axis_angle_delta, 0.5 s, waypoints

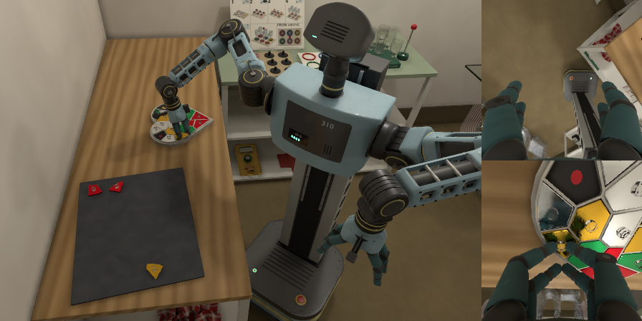R 86 -542 40, -16 16 -97, -71 -71 0, 10, tips 19 -13 130, 19 13 130, -19 7 129, -19 -7 129. L 405 246 285, 0 0 -100, 0 -100 0, 112, tips 19 66 131, 19 -66 131, -19 -66 131, -19 66 131. Base. Camera 912 262 995, -60 -38 -70, -57 82 4

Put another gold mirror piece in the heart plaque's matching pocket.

right position: 0.0 0.0 0.7; rotation: 0.40 -0.52 0.75 0.2; gripper: 2.9; thumb: 0.0 -1.2 0.0; index: 0.0 1.2 0.0; middle: 0.0 1.3 0.0; ring: 0.0 -1.3 0.0
left position: 0.0 0.0 0.0
base: 0.0 0.0 -0.1
